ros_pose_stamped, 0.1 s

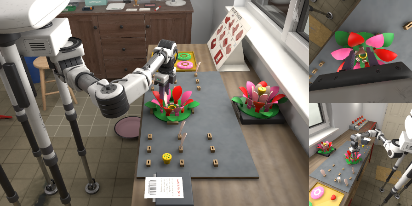R 625 41 92, -5 3 -100, 50 87 0, 35. Base. Camera 628 -945 733, -4 82 -57, 100 3 -3
pose: {position: {x: 0.6250, y: 0.0413, z: 0.0920}, orientation: {x: -0.257, y: -0.966, z: -0.008, w: 0.029}}
gripper: {position: 0.0351}
base: {forward: 0.0000, left: 0.0000, turn_left: 0.000}

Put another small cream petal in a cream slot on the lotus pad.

pose: {position: {x: 0.6250, y: 0.0413, z: 0.0980}, orientation: {x: -0.257, y: -0.966, z: -0.008, w: 0.030}}
base: {forward: 0.0001, left: 0.0000, turn_left: 0.000}
